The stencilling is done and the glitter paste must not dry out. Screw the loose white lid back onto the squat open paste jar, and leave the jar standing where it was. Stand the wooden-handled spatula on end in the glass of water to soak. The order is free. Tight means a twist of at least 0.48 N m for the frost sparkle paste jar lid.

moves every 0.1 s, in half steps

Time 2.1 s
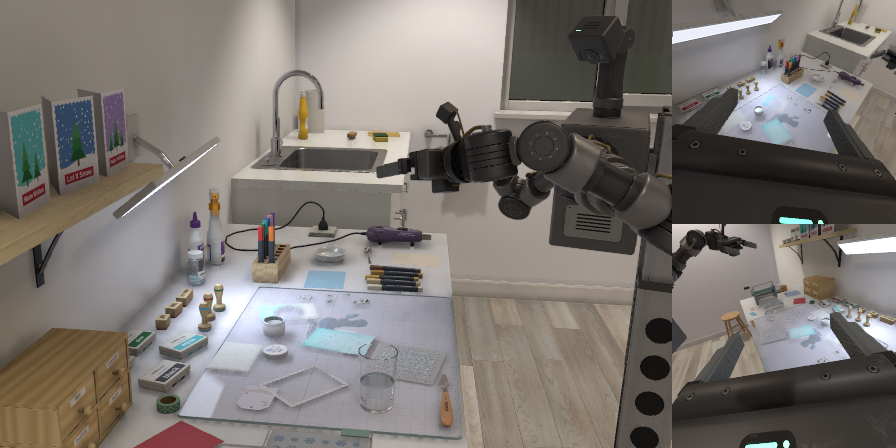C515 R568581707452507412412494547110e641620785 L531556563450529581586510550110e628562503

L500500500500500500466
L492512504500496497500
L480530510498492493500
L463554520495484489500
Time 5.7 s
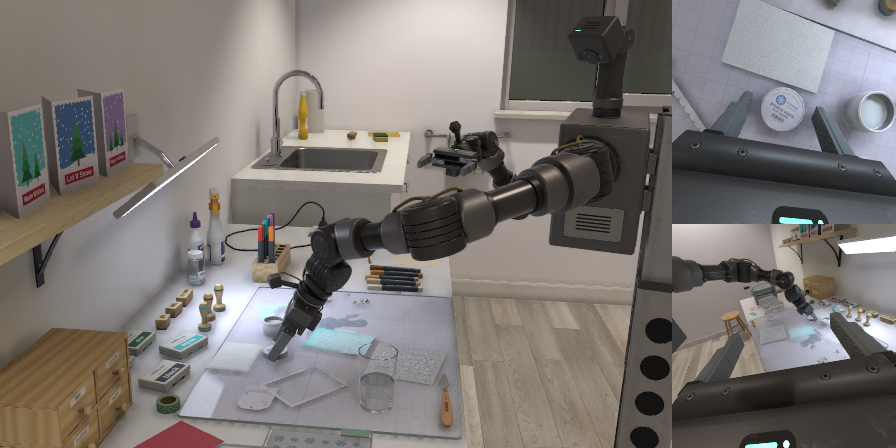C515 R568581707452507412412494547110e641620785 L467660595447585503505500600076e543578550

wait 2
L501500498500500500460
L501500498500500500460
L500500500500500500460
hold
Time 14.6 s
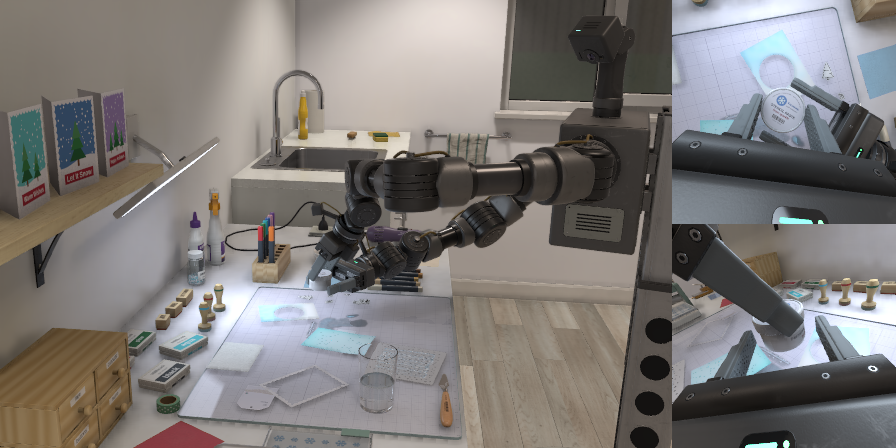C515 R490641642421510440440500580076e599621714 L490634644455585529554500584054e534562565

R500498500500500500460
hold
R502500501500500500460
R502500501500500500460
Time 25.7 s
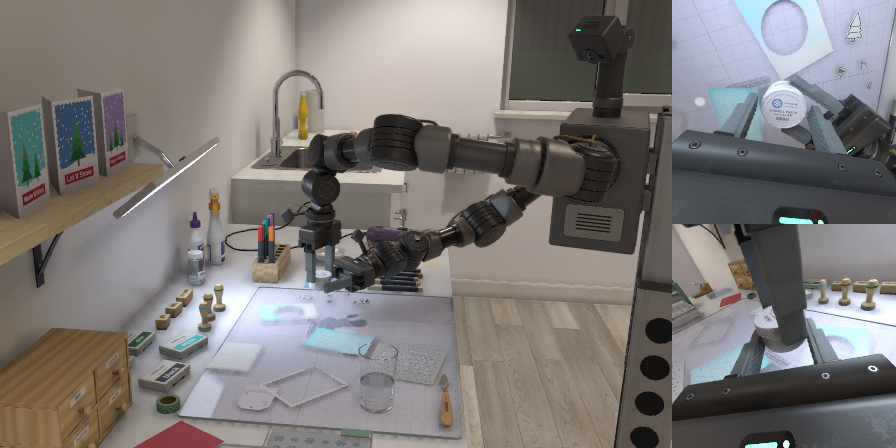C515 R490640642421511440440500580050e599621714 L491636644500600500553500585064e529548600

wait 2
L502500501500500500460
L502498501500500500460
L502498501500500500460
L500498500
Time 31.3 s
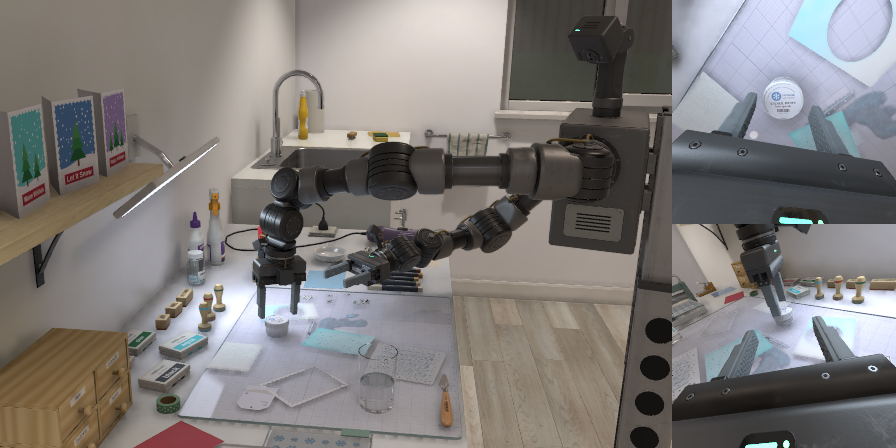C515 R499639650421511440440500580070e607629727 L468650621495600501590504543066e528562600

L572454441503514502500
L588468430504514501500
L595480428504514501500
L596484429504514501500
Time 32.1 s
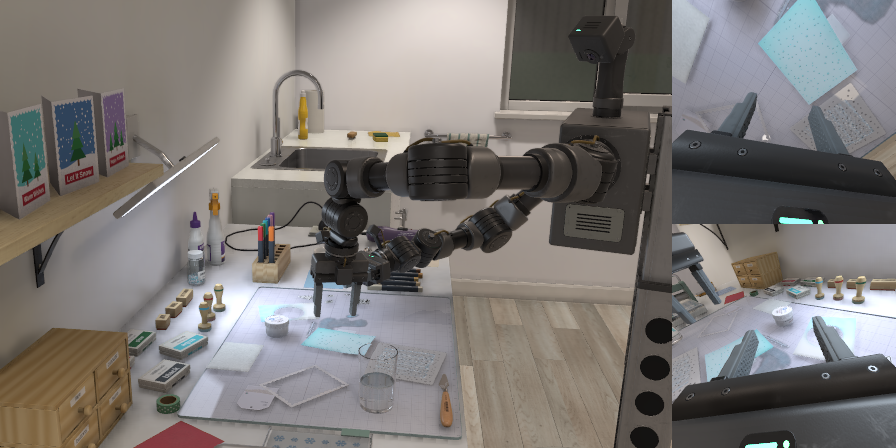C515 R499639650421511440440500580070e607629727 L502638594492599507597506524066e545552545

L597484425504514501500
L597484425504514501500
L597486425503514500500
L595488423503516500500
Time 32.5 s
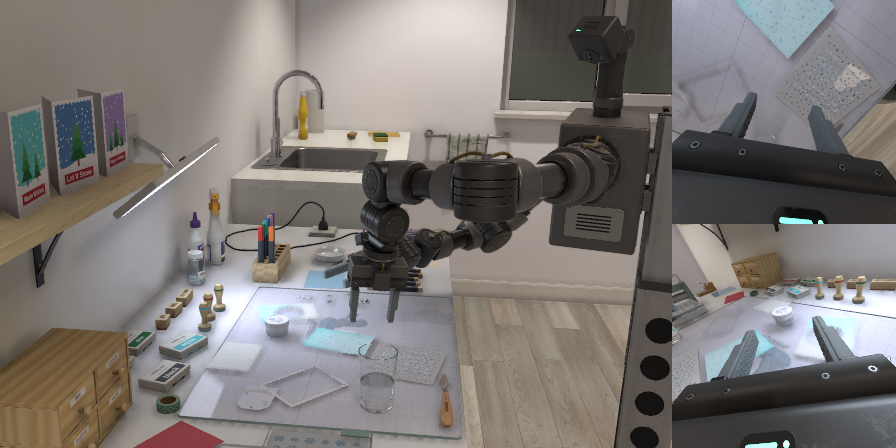C515 R499639650421511440440500580070e607629727 L521635579491599510599507515066e562556525

L594490422503516500500
L590494424503514500500
L572498436502512501500
Re502500501 L550502452502510501500e572516466
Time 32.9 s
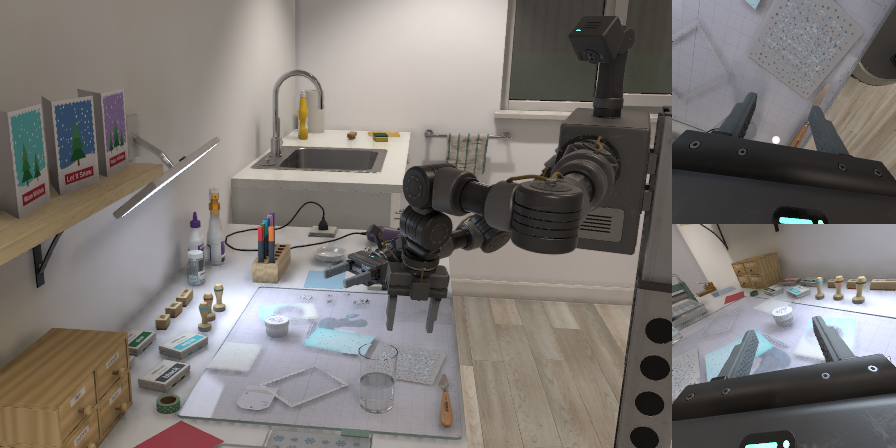C515 R499639650421511440440500580070e607629727 L536634567491599513599508507066e583563512

L535502462e555504476
L533502465501506498500e553500479
L535504459503508500500e559498476
L548514438502512501500e585490475
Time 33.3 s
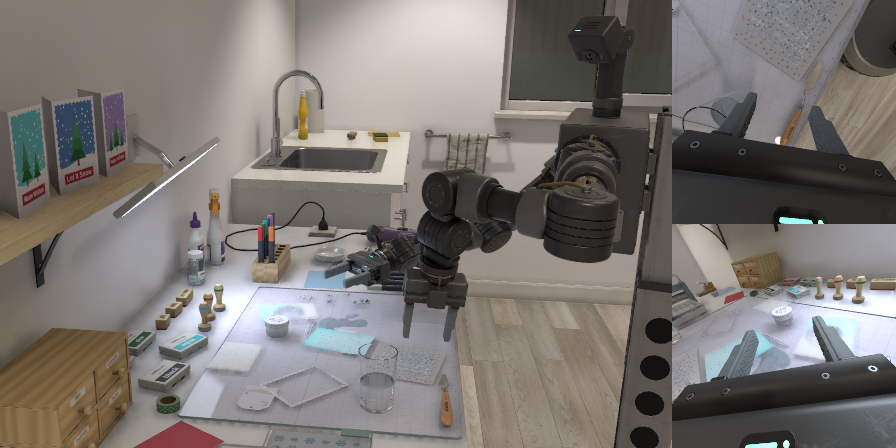C515 R499639650421511440440500580070e607629727 L544634558492599515600508501066e594563507

Re498500499 L552526419503514502500e599474476
L542540412503514502500e590464482
L523548418503512502500e559468491
L504548436502510501500e525488496
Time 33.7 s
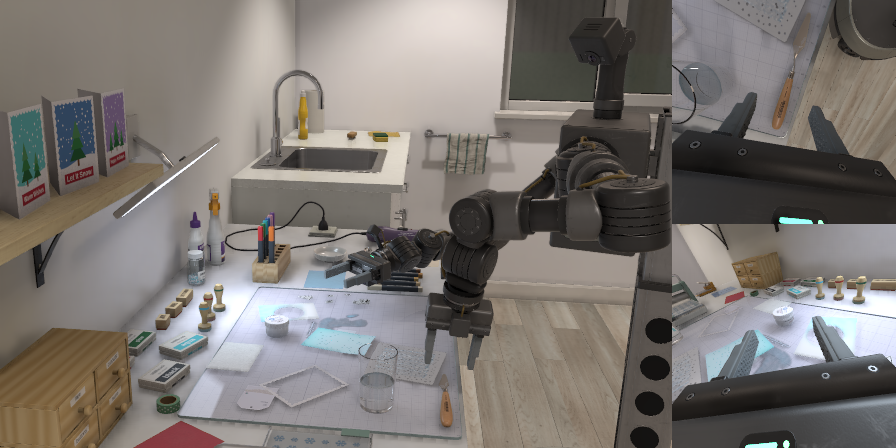C515 R500639650421511440440500580070e607630727 L552641542492598518599510492066e610558504

L493542455502506501500
L495528476
L499508492499502502500
hold
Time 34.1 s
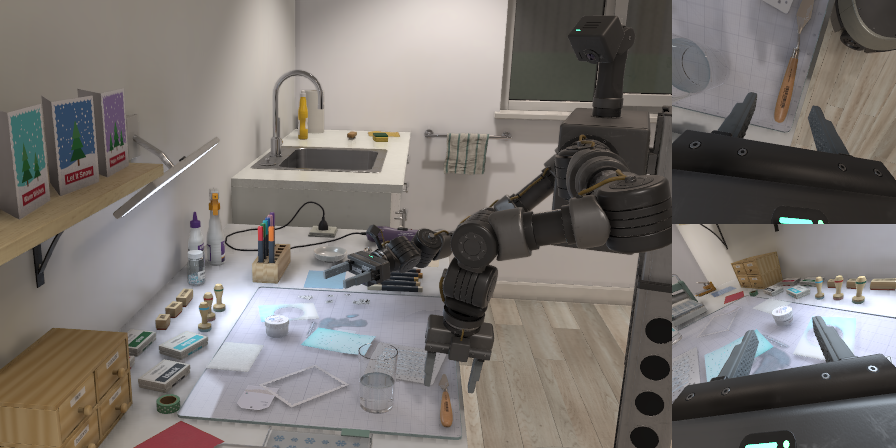C515 R499639650421511440440500580070e607629727 L551647535492598519599510489066e611558503

hold
hold
hold
L499500502
hold
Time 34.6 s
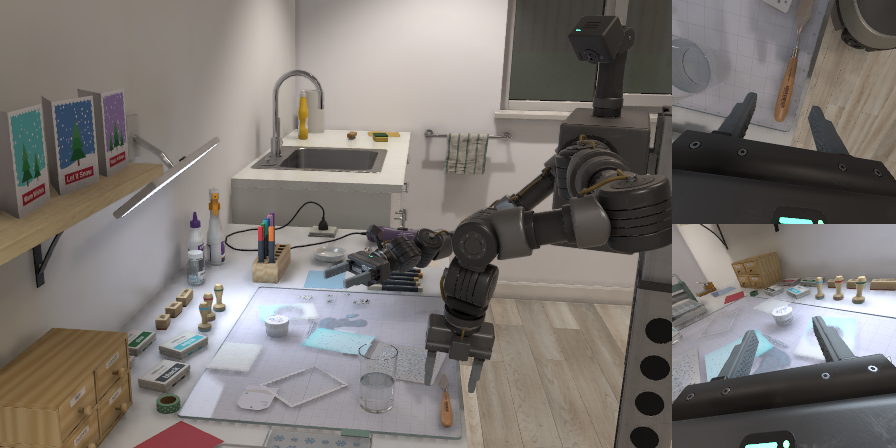C515 R499639650421511440440500580070e607629727 L551647536492598518599511488066e611558503

hold
L500500503
hold
hold
L500502500500500500468
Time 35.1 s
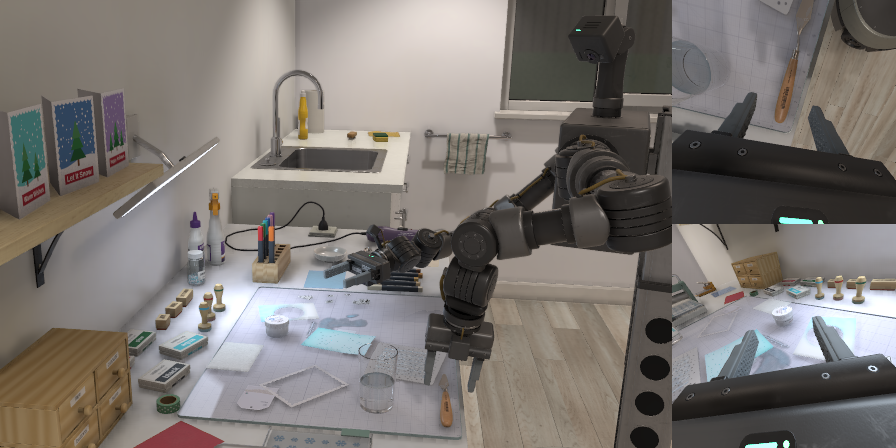C515 R499639650421511440440500580070e607629727 L551647536492598518599511488066e611558503

L499516502
L499532504
L498548506
L498556506
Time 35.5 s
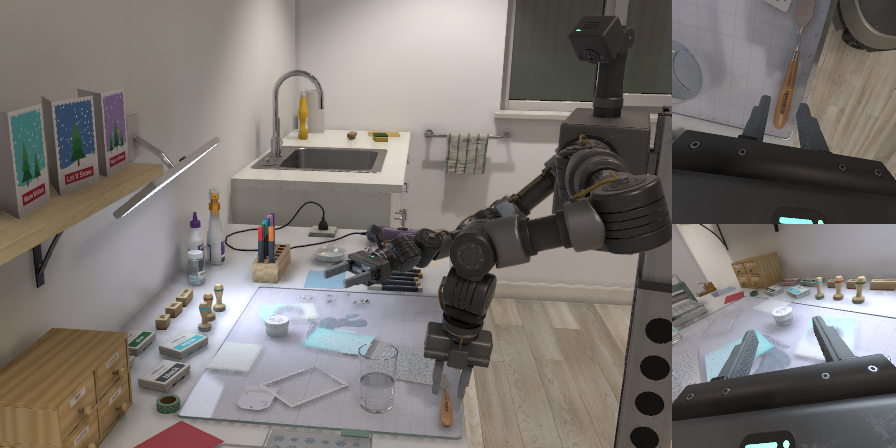C515 R499639650421511440440500580070e607629727 L551651537492598518599511488034e608558504

L499550504
L499536504
L499518502
hold
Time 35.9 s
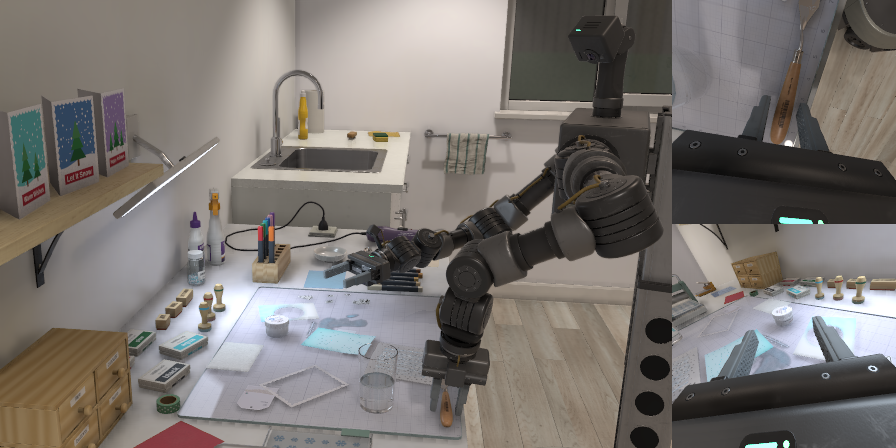C515 R499639650421511440440500580070e607629727 L551660537492598518599511488034e605559504

hold
L502500501
hold
L502500501500500500466
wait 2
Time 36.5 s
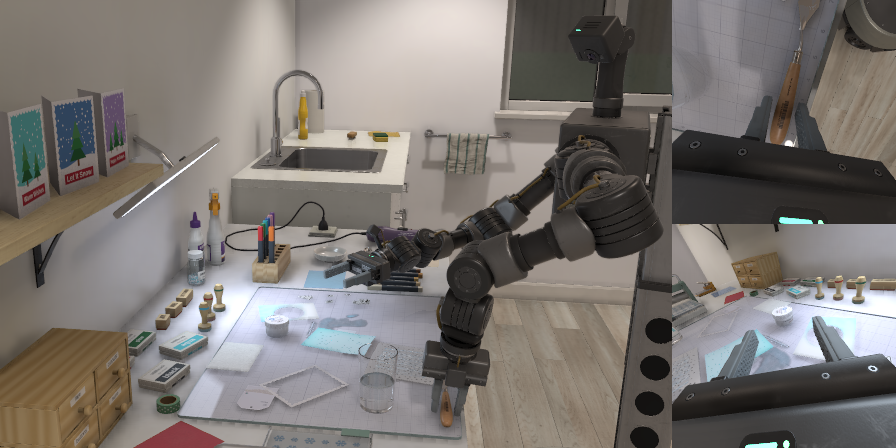C515 R499639650421511440440500580070e607629727 L551660538492598518599511488023e605559504

hold
hold
hold
L498488499497500500500
L497470498493502502500e511502498
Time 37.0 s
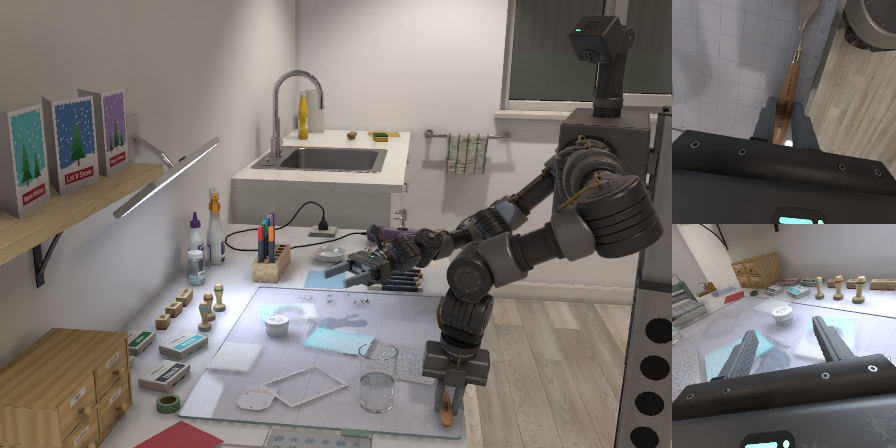C515 R499639650421511440440500580070e607629727 L551660537491598518599511488020e605559504

L495444496488506506500
L494420495483508510500
L490400493478510514500
L488390493475512514500e512470501
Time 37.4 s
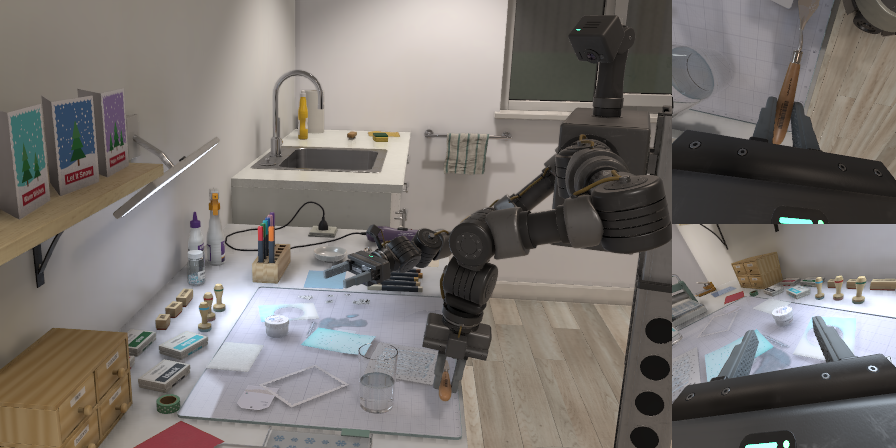C515 R499639650421511440440500580070e607629727 L550648537487599510598514484020e610558504

L483388490472512514500e499454504
L475390490469514515500e488444506
L467396488468514516500e477444511
L459404488467514518500e468452514
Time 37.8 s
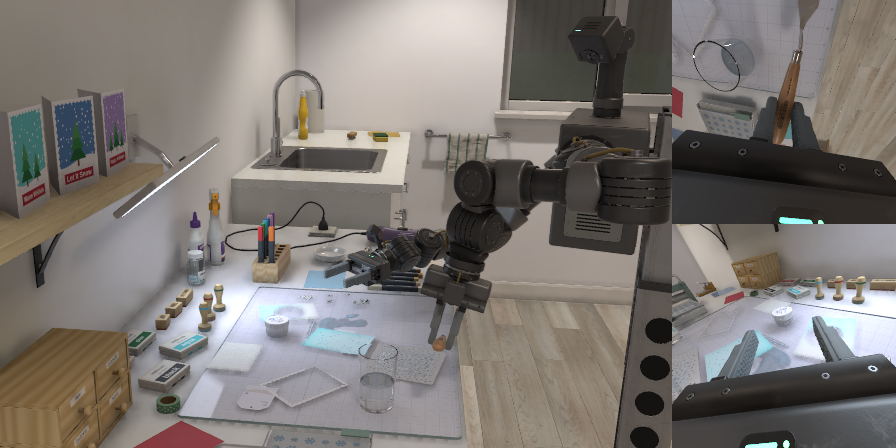C515 R499639650421511440440500580070e607629727 L545624534475596491593521470020e609548505

L455418487467514518500e464456516
L448426487467516518500e464448518
L443434486467516518500e465444521
L442440485466514520500e464446523
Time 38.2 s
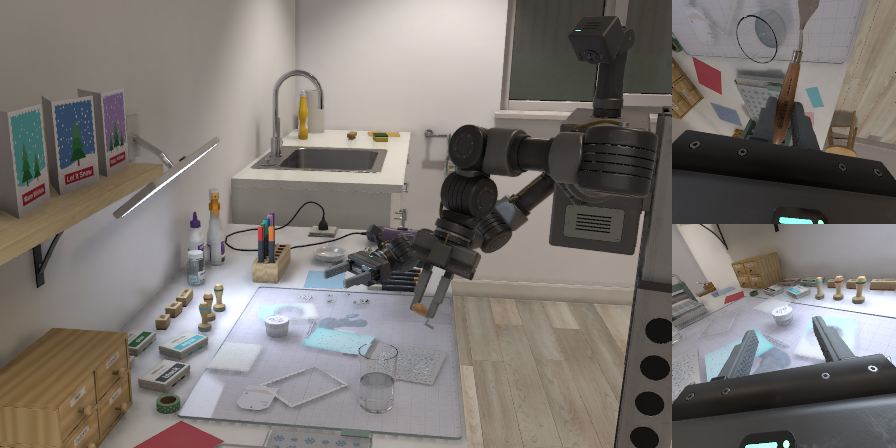C515 R499639650421511440440500580070e607629727 L537611532464590475588523458020e602538508

L440446484466514520500e464454523
L437450484467514521500e467452525
L434454482469516519500e470448530
L433456483467516518500e469446532
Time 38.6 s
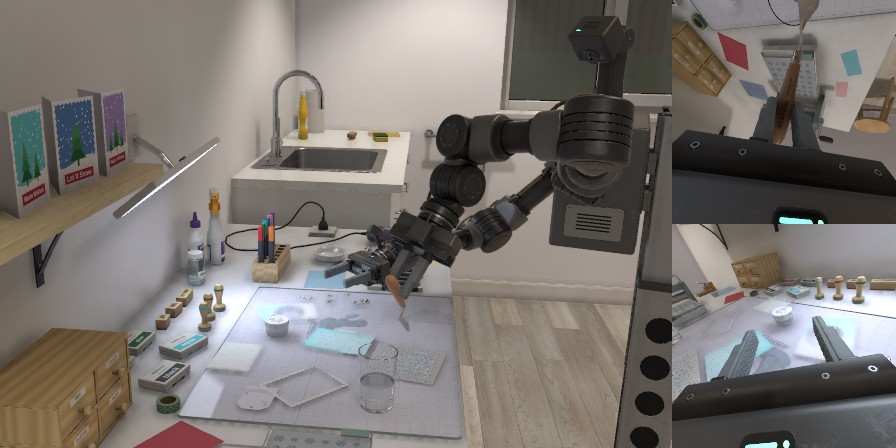C515 R499639650421511440440500580070e607629727 L523599528449575459579523443020e595528513

L439460485470514518500e471450533
L447466488473512517500e473458530
L461476492481508513500e482470521
L479488495e492486511
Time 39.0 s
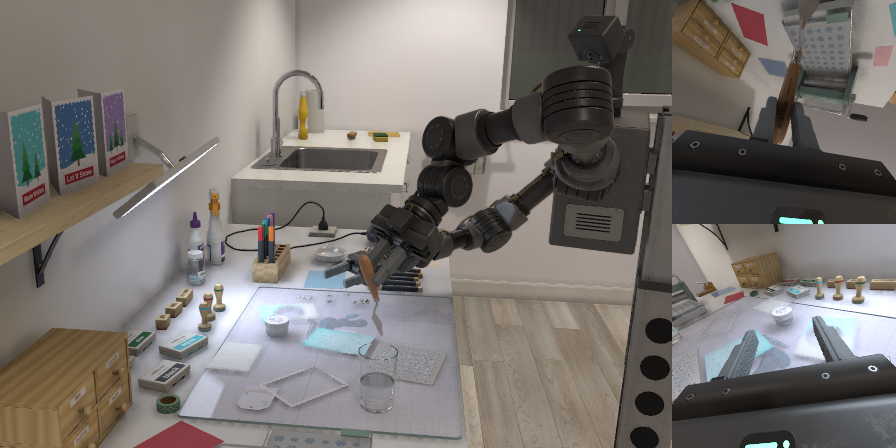C515 R499639650421511440440500580070e607629727 L513593525438561451572519433020e590520519

hold
L500498500500502500500
hold
hold
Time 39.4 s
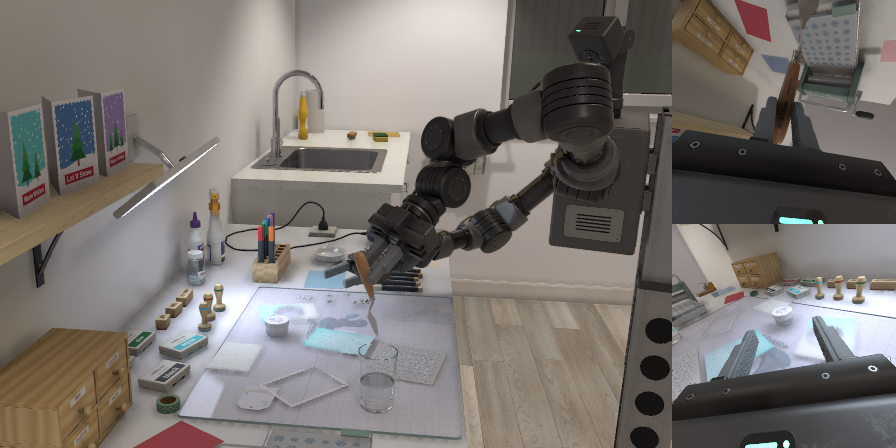C515 R499639650421511440440500580070e607629727 L512592525437560451571519432020e590520519

L505518504e487492511
L504538508e473490517
L506558512
L507570515
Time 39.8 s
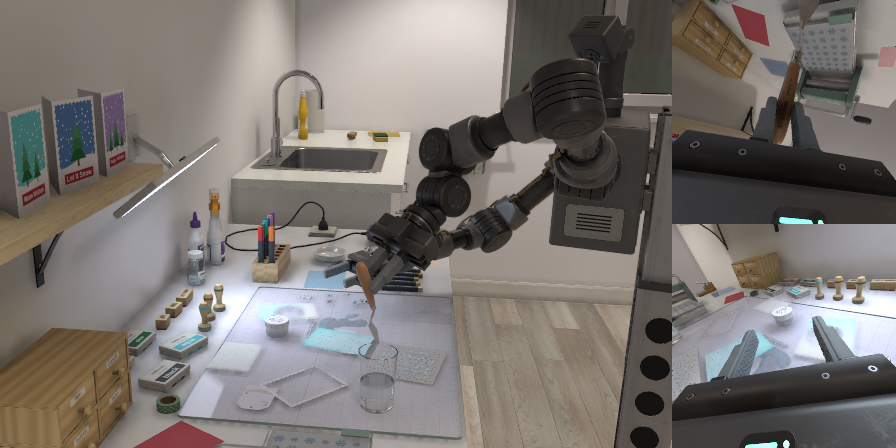C515 R499639650421511440440500580070e607629727 L512597526437560451571518432020e586519521

L510580517
L510584517
L507578518e444542516
L507570518e439520532
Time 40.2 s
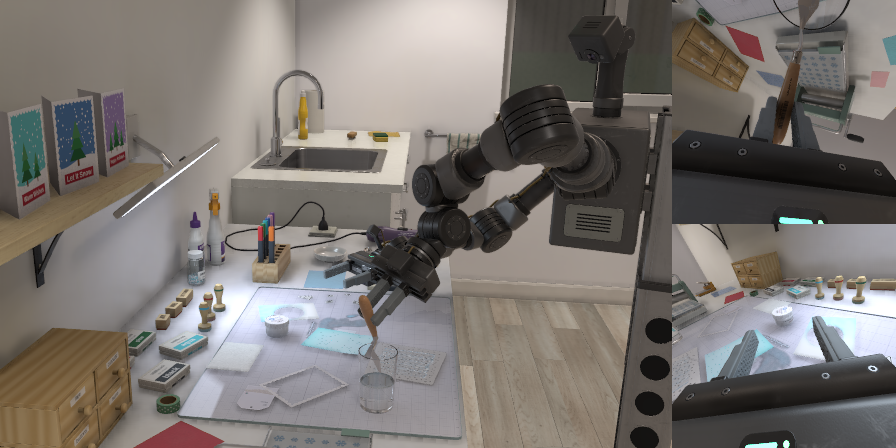C515 R499639650421511440440500580070e607629727 L514614530437560451571519432020e575529522

L507558515
L506548512500500500500
L506538509
L504528505
